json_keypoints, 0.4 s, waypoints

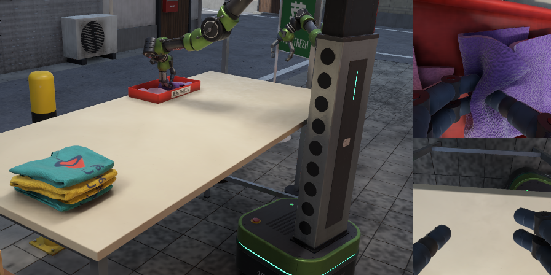R 492 -346 136, -3 27 -96, -92 -39 -8, 62, tips 0 -40 145, 12 39 147, -12 38 147. L 652 279 35, 8 -29 -95, 26 -92 30, 2, tips 0 9 143, 12 -10 145, -12 -9 145. Base. Camera -1133 1636 603, 69 -63 -35, -66 -75 4
{"right": {"points": [495.2, -378.3, 251.5, 529.5, -329.6, 139.5, 454.5, -361.6, 132.6], "thumb": [0.0, -40.0, 145.4], "index": [11.5, 39.4, 146.6], "middle": [-11.5, 38.3, 146.8]}, "left": {"points": [642.0, 313.2, 149.6, 654.3, 268.8, 38.2, 648.7, 288.7, 31.8], "thumb": [0.0, 9.5, 142.7], "index": [11.5, -9.7, 144.7], "middle": [-11.5, -8.8, 144.9]}, "base": [0.0, 0.0, 0.000]}

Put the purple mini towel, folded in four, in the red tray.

{"right": {"points": [495.6, -379.7, 251.1, 530.0, -330.4, 139.3, 454.1, -362.3, 132.4], "thumb": [0.0, -40.0, 145.5], "index": [11.5, 39.5, 146.6], "middle": [-11.5, 38.7, 146.8]}, "left": {"points": [639.2, 322.3, 151.8, 654.2, 268.4, 43.8, 643.9, 305.0, 31.5], "thumb": [0.0, 19.7, 145.0], "index": [11.5, -18.7, 146.0], "middle": [-11.5, -17.5, 146.2]}, "base": [-0.4, -0.1, 0.000]}
